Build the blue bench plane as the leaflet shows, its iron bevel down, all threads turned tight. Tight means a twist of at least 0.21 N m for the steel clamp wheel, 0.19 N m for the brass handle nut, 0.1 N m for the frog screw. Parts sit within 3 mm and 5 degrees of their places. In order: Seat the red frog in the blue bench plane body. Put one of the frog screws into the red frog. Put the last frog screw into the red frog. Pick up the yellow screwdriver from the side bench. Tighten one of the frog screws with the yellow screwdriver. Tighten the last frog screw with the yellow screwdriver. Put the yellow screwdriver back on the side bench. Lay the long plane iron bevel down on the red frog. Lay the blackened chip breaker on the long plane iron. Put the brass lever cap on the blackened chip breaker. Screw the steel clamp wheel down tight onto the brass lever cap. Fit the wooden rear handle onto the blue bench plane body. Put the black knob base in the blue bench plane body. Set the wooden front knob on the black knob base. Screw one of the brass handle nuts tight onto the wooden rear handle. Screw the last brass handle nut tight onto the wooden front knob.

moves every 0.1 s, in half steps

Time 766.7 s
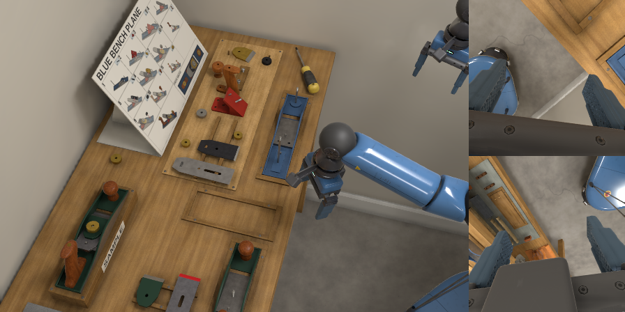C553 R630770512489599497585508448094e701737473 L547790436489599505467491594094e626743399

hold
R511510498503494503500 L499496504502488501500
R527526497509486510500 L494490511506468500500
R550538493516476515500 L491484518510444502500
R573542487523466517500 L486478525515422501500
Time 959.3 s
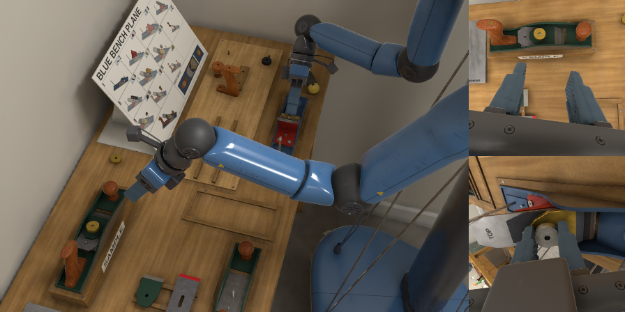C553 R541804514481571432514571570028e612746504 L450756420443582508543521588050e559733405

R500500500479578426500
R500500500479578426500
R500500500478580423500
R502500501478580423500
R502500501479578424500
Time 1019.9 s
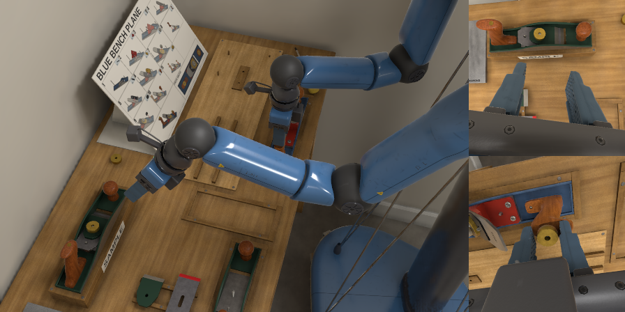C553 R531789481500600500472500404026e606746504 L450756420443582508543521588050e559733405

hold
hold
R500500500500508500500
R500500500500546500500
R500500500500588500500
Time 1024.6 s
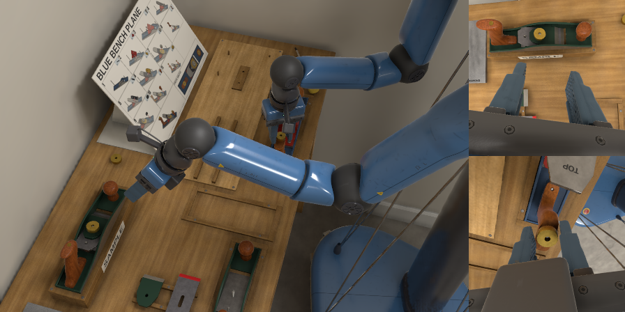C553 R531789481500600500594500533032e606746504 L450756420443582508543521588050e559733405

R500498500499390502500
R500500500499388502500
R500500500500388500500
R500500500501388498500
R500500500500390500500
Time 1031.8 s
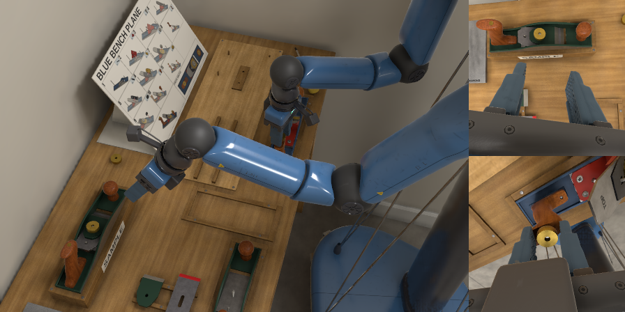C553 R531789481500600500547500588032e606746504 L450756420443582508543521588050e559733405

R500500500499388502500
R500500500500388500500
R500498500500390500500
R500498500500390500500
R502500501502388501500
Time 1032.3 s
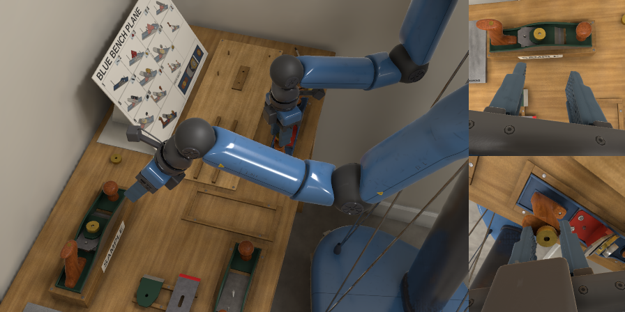C553 R531789481500600499447500585032e606746504 L450756420443582508543521588050e559733405

R502500501502388501500
R501500498500388500500
R501500498500390500500
R500500500500390500500
R500498500500388500500
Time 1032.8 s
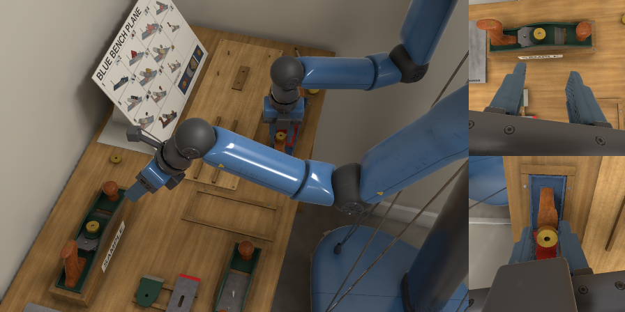C553 R531790481500600500400500506032e606746504 L450756420443582508543521588050e559733405

R500498500500388500500
R500500500500388500500
R500500500500390500500
R500500500499390502500
R500500500499396502468
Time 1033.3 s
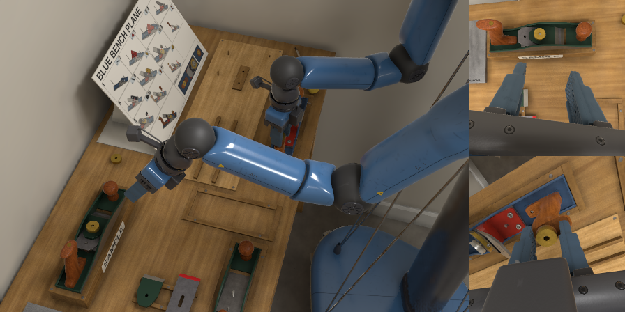C553 R531790481500600500446500416032e606746504 L450756420443582508543521588050e559733405

R502500501500434500500
hold
R500498500
R500498500500500500500
hold
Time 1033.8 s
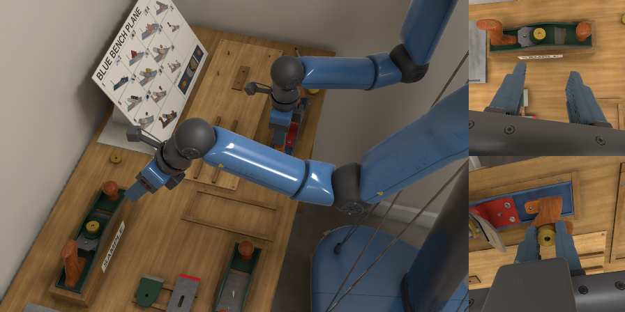C553 R531790481500600500473500404022e606746504 L450756420443582508543521588050e559733405

R500498500500508500500
R500498500500546500500
R500498500500586500500
R500498500500604500500
R500498500500608500500
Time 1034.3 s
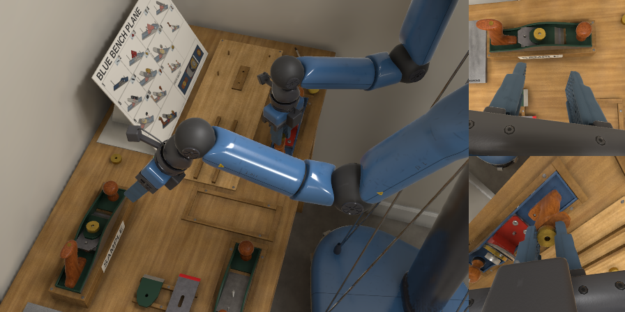C553 R531790481500600500420500440022e606746504 L450756420443582508543521588050e559733405

R500498500500608500500
R500498500500608500500
R500498500500608500500
R500498500500610500500
R500498500500610500500
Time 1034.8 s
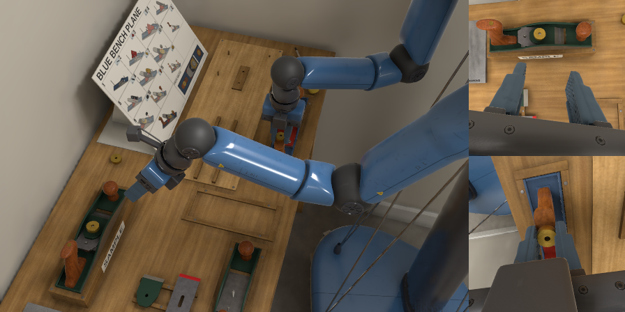C553 R531790481500600500407500538022e606746504 L450756420443582508543521588050e559733405

R500498500500608500500
R500498500498608499500
R500498500498608499500
R500498500500608500500
R500498500500608500500
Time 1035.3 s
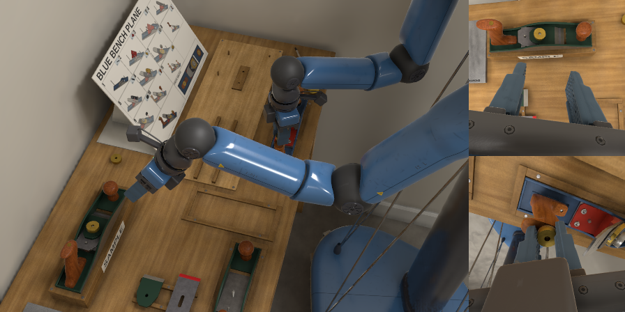C553 R531790481500600500484500599022e606746504 L450756420443582508543521588050e559733405

R500498500500608500500
R500498500500608500500
R500498500500608500500
R500498500500602500500
R500498500500564500500
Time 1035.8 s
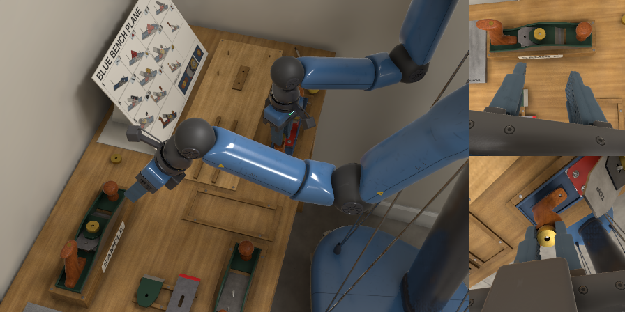C553 R531790481500600500572500570022e606746504 L450756420443582508543521588050e559733405

hold
hold
hold
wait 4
R499496502500520500500
R499496502500540500500
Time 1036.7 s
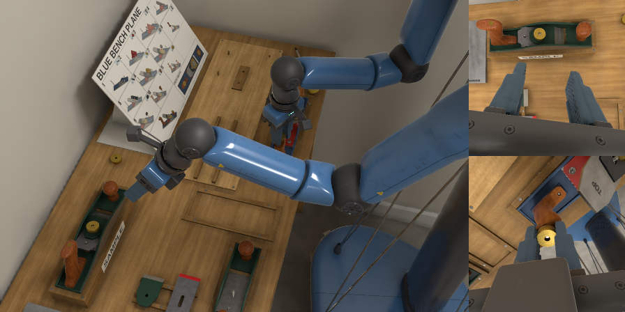C553 R531790481500600500578500563022e606746504 L450756420443582508543521588050e559733405

R500496500500548500500
R500498500500548500500
R500498500500548500500
R500496500500548500500
R500496500500546500500
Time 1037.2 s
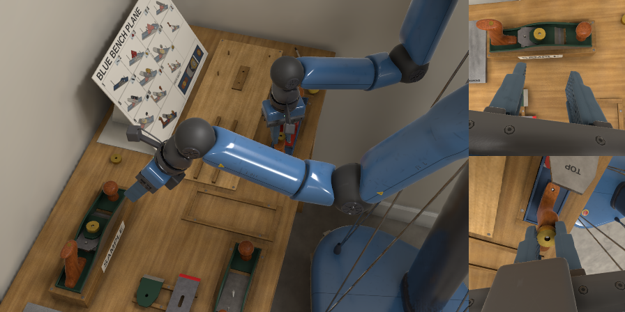C553 R531790481500600500598500522022e606746504 L450756421443582508543521588050e559733405

R500496500500546500500
R500496500500546500500
R500496500500544500500
R500496500500534500500
R500496500500524500500
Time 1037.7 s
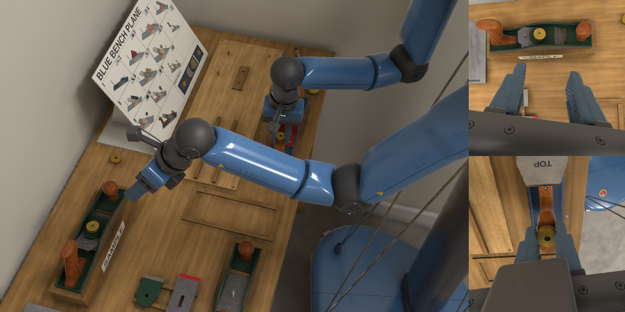C553 R531790481500600500599500483022e606746504 L450756421443582508543521588050e559733405

R500496500500518500500
R500500500500496500500
hold
hold
hold
hold
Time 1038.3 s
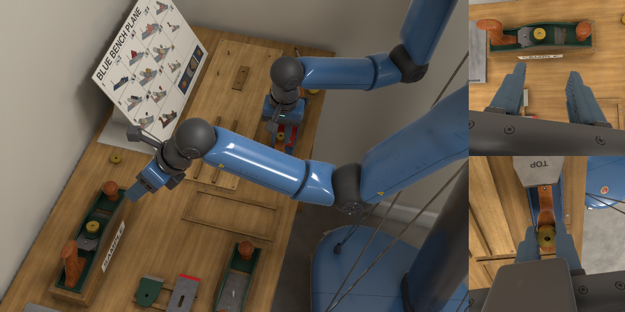C553 R531790481500600500598500480022e606746504 L450756420443582508543521588050e559733405

R500498500500518500500
R502496501500536500500
R502496501500530500500
hold
hold
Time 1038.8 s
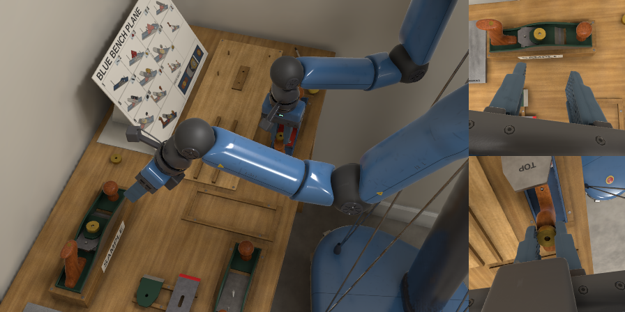C553 R531790481500600500594500465022e606746504 L450756420444582508543521588050e559733405

R500496500500504500500
hold
R500496500500524500500
R500496500500560500500
R502496501500566500500
R502496501500536500500
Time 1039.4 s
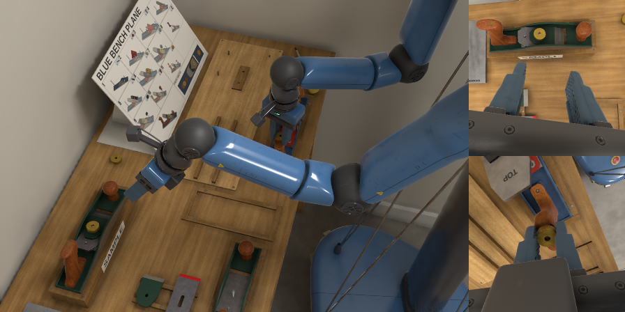C553 R531790481500600500578500438023e606746504 L450756421443582508543521588050e559733405

R500498500500512500500
hold
hold
R500498500500502500511
hold
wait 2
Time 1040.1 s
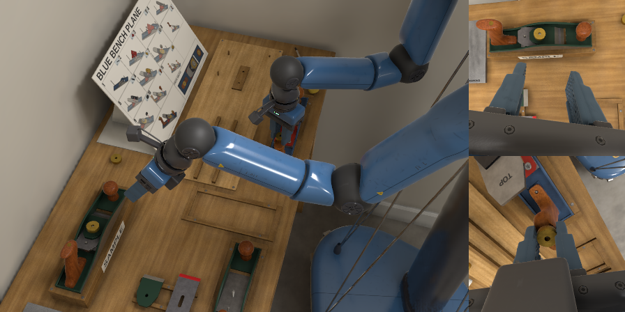C553 R531790481500600500575500434023e606746504 L450756420443582508543521588050e559733405

hold
hold
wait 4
R503500499
hold
hold
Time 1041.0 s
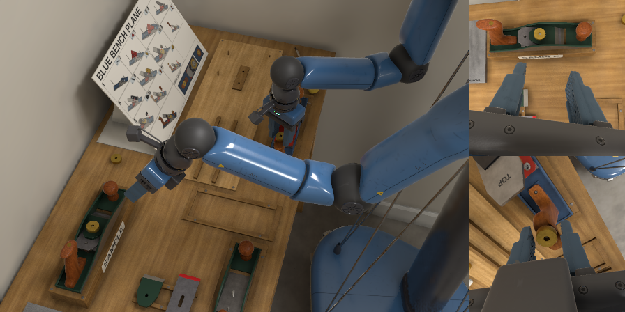C553 R531790481500600500575500434034e606746504 L450756420443582508543521588050e559733405

hold
R496472500499500502500
R485450499499494508507
R441464497496476526500
R394490497494456545500
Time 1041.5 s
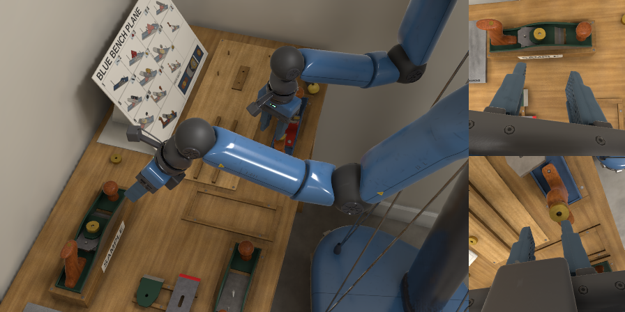C553 R525783481491600498580506440035e605746504 L450756420443582508543521588050e559733405

R369504502499446553500
R362512508508442552500
R371524514516444536500
R382538520522446517500
R390546527527448497500
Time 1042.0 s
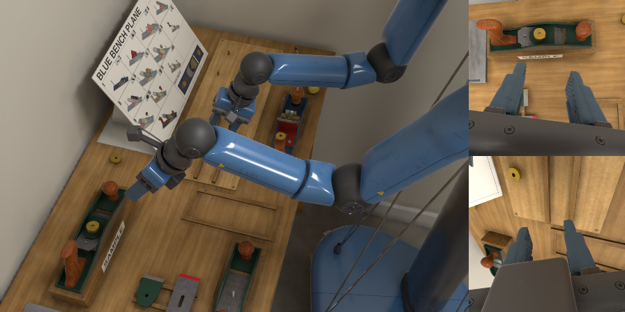C553 R488789484461592492592539494041e592744502 L451756421443582508543521588050e559733405

R398546532528448483500
R419532534525450473500
R440518535519454467500
R457504535515458465500
R475488533511462466500
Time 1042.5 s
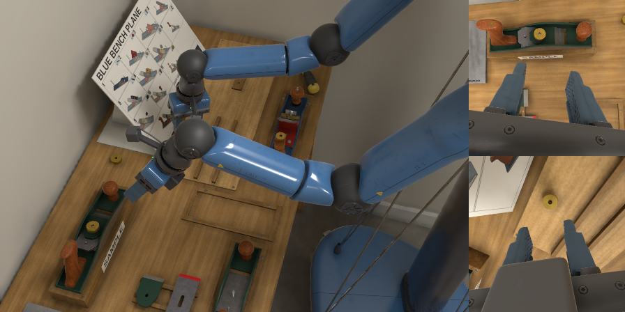C553 R469795493490600499591509541041e557728501 L450756420443582508543521588050e559733405

R488480526506470472500
R497486514501486485500
hold
hold
R500498500
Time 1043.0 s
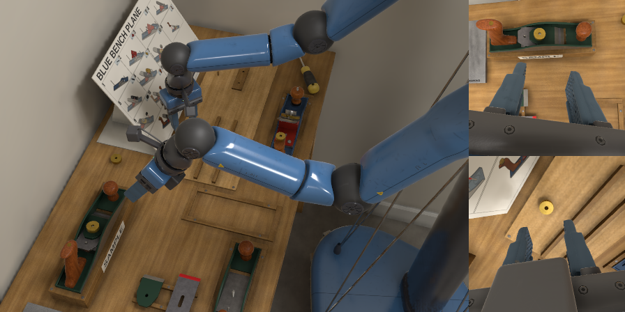C553 R469793496500600500587500549041e547720501 L450756420443582508543521588050e559733405

hold
hold
hold
R498498499
hold
hold
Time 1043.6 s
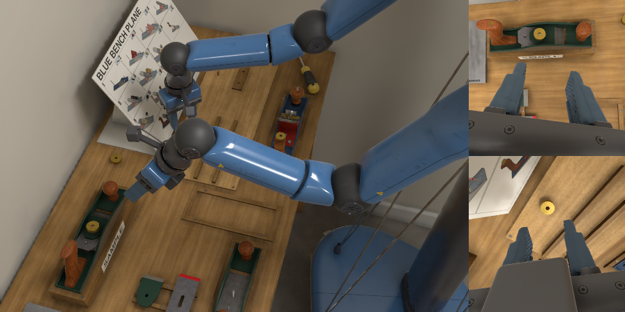C553 R468793496500600500587500549041e547719501 L450756420443582508543521588050e559733405

hold
R502504501 L500502500
R502516501e500516500 L500514500e500514500
R500530500e500534500 L500530500e500532500
R500540500e500544500 L500542500e500544500
R498540499e500544500 L500540500e500542500
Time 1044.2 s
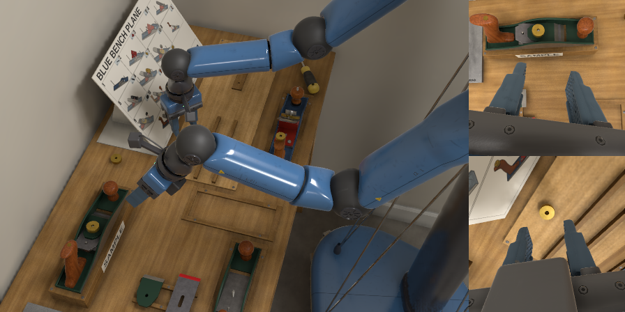C553 R468799496500600500587500549041e547725501 L450762420443582508543521588050e559739405

R500532500e500536500 L500532500e500534500
R500516500e500518500 L502516501e500518500
hold
R503498499
hold
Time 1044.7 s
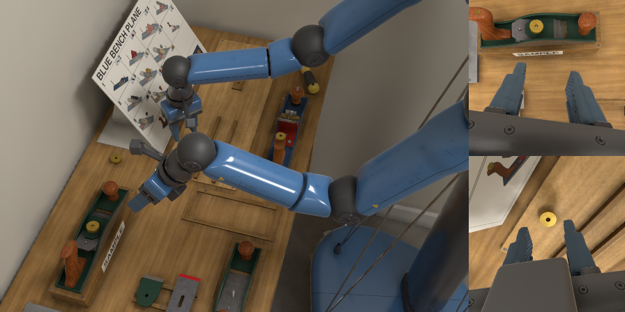C553 R468804496500600500587500549041e547730501 L450767421443582508543521588050e559744405

hold
R499522502
R499544502
R499552502
R499546502
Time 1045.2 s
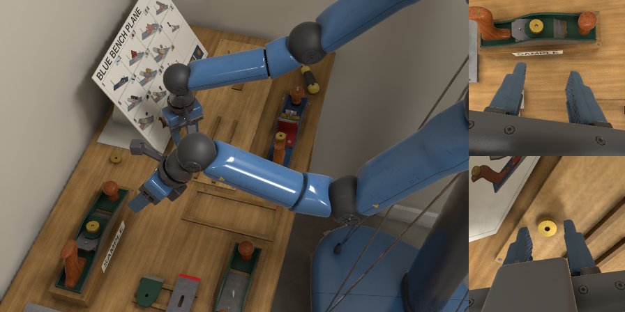C553 R468811496500600500587500549041e544727501 L450767421443582508543521588050e559744405

R502526501
hold
R500500500
hold
hold
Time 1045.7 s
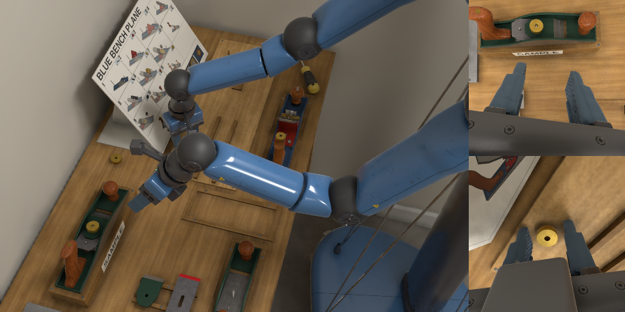C553 R468815496500600500587500549041e541724501 L450767421443582508543521588050e559744405

R500498500502500501479
hold
hold
hold
hold
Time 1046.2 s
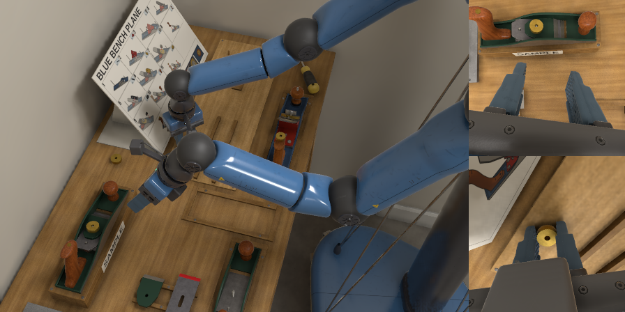C553 R468815496500600501587500549024e542725501 L450767421443582508543521588050e559744405

hold
hold
R500500500500500500496
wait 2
R500476500
R500454504499498502500
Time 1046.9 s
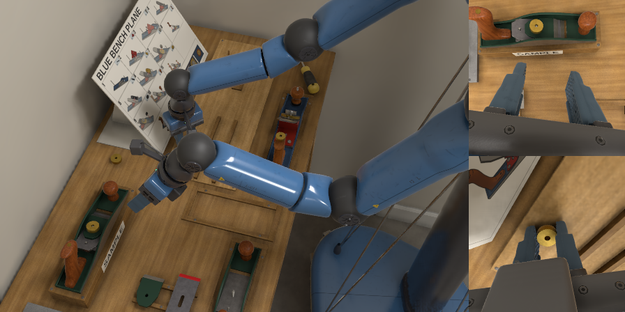C553 R468813496500600501587500549024e543726501 L450767421443582508543521588050e559744405

R507464520500482511500
R515484540501462520500
R528506562508442531500
R542520576515428540500
R559514577523424541500
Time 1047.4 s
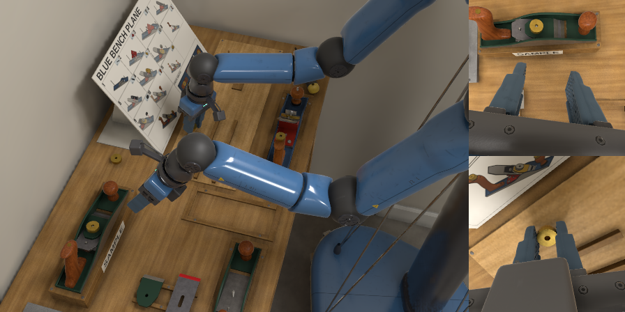C553 R474810509477597501558513580024e567745506 L450767421444582508543521588050e559744405

R568494575531426537500
R579480568538428529500 L501498498
R588470561542430518500
R595468555544432504500
R601470549543432493500
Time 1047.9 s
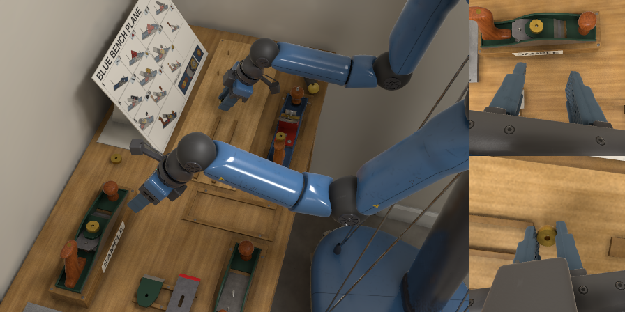C553 R496805526454588507492488599024e602756507 L450767420443582508543521588050e559744405

R606474542540430479500
R612480538533428468500
R615482530524426458500
R618484521516424452500
R620480511507424452500
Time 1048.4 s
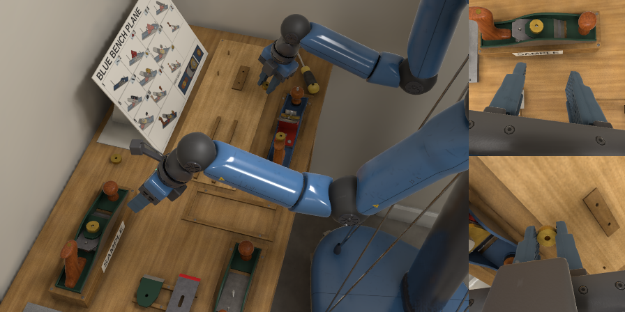C553 R527798535476597506426478564024e615756504 L450767420443582508543521588050e559744405

R612478504501430458500
R584492499497448469500
R552510498495468479500
R523512500496484488500
R506504500
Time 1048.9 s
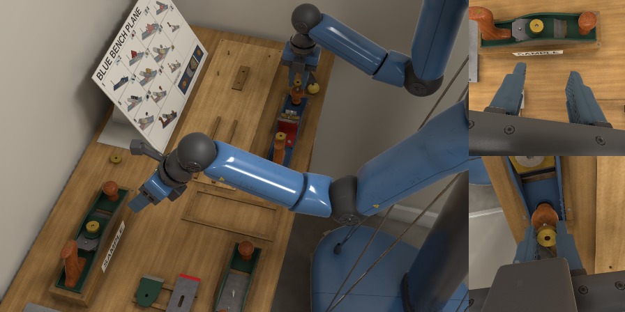C553 R546797536500600499404500527024e617756503 L451767420443582508543521588050e559744405

hold
hold
hold
R501502498
R501506496502502501500
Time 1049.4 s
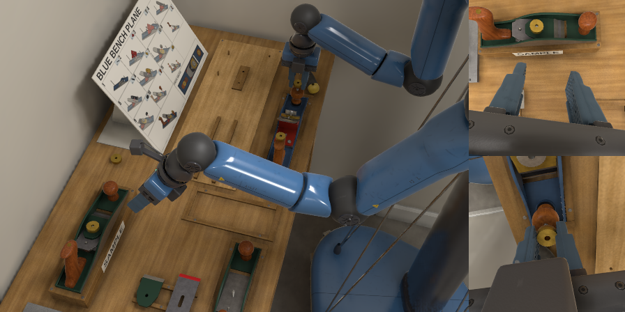C553 R546798535500600500404500527024e617756503 L450767420443582508543521588050e559744405

R501510496
R501510498
R500508500
R502508501
R500506500499500502500
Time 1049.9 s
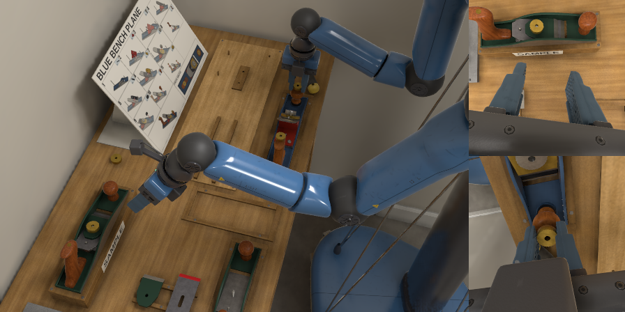C553 R546800535500600500404500528024e618756502 L450767420443582508543521588050e559744405

hold
hold
hold
R502504501501546498500
R502504501499594497500
R502504501499612497500
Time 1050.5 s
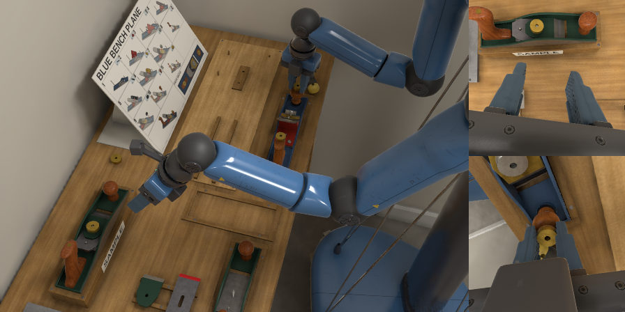C553 R546800535500600500419500558024e618756502 L450767420443582508543521588050e559744405

R502504501501612498500
R502504501500612500500
R502504501500612500500
R502504501500614500500
R502504501498614499500
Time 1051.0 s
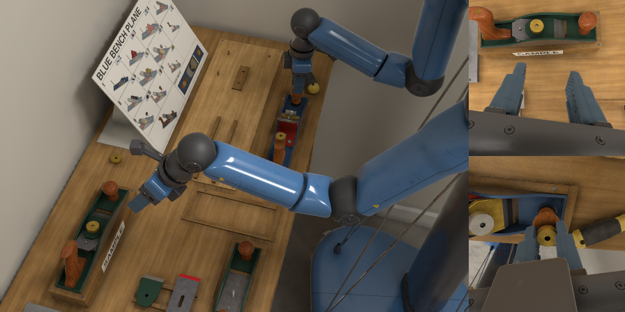C553 R546800535500600500511500599024e618756502 L450767420443582508543521588050e559744405

R503504499499612497500
R503504499501612498500
R503504499500614500500
R503504499500614500500
R503504499500612500500
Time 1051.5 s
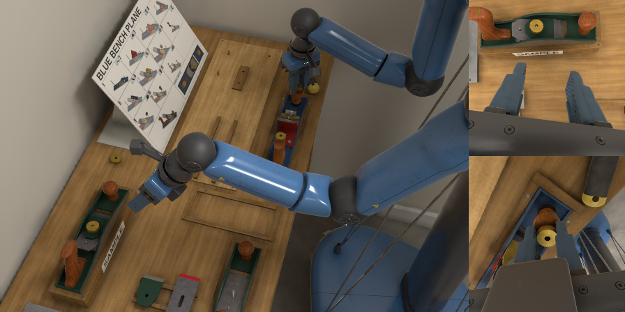C553 R546800535500600500592500539024e618756502 L450767420443582508543521588050e559744405

R503504499498612499500
R503504499498614499500
R503502499501614498500
R501502498501612498500
R501502498500612500500
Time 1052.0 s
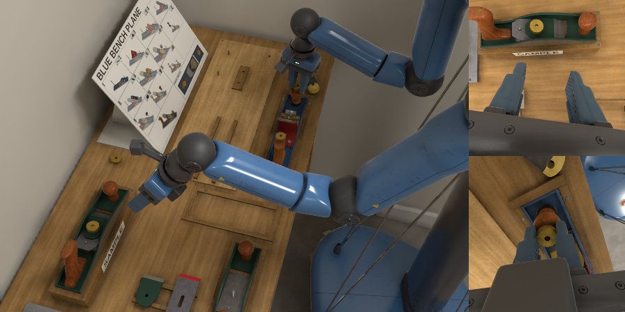C553 R547800535501600500579500439024e618756502 L450767420443582508543521588050e559744405

R501502498500612500500
R500502500500612500500
R500502500500612500500
R500502500500604500500
R500502500500564500500
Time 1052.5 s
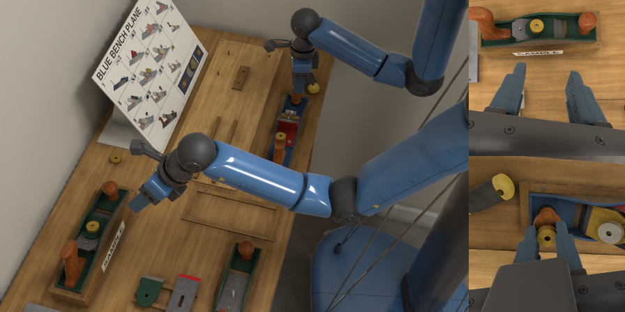C553 R547800535500600500497500400023e618756502 L450767420443582508543521588050e559744405

R500502500500524500500
hold
hold
R500502500500500500510
R500502500500500500508
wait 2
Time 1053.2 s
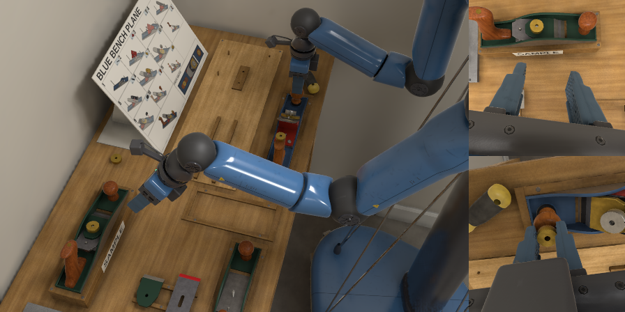C553 R547800535500600500478500403023e618756502 L450767420443582508543521588050e559744405

hold
hold
R500500500500492500500
R500500500500452500500
R500500500500410500500
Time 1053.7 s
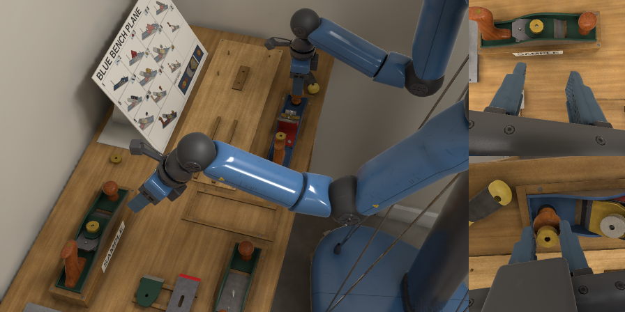C553 R547801535500600500493500400031e618756502 L450767420443582508543521588050e559744405

R500500500500392500500
R500498500500390500500
R502498501500388500500
R502500501498388499500
R500500500498388499500
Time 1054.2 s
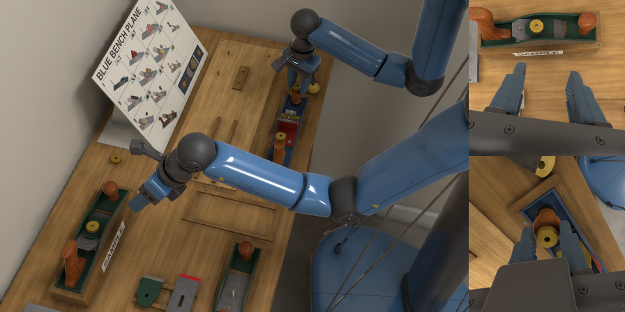C553 R547801535501600500583499444031e618756502 L450767420443582508543521588050e559744405

R500500500499390502500
R500500500499390502500
R501500498500388500500
R501498498500388500500
R500500500500388500500
